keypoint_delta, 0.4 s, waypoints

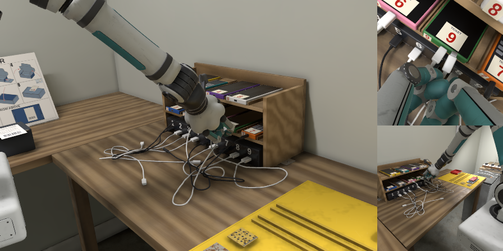R 56 367 945, 36 71 60, 46 42 -78, 12, tips 0 -8 144, -21 7 90, 12 16 147, 14 2 115, 9 -8 116. Base. Camera 459, -2 34 94, 100 7 0

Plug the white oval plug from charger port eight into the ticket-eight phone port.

R505508501502503496498499503t500501498i501500503m500500500r499496496l502504496 B500500500
